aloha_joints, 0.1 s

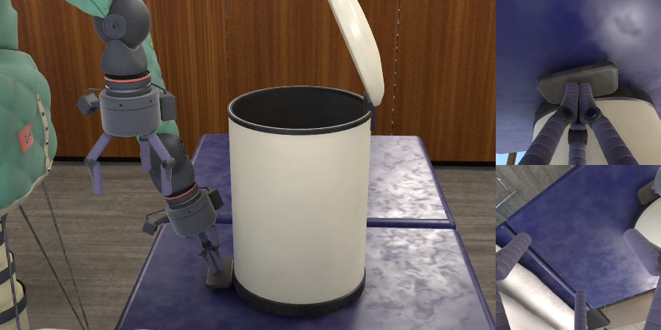R joints 22 25 15 96 -29 41 0, 494 -382 291, 0 0 -100, 0 100 0, 102. L joints -29 84 21 53 -68 30 106, 572 -176 33, 34 3 -94, -30 95 -8, 2. Torso joints 243. Camera 754 -1287 705, -10 92 -38, 100 9 -3
[-0.499, 1.472, 0.366, 0.930, -1.186, 0.529, 1.845, 0.02, 0.382, 0.429, 0.257, 1.674, -0.508, 0.711, -0.005, 1.00, 0.243]

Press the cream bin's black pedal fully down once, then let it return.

[-0.523, 1.365, 0.390, 1.010, -1.164, 0.538, 1.846, 0.00, 0.382, 0.427, 0.258, 1.676, -0.509, 0.710, -0.004, 1.00, 0.243]
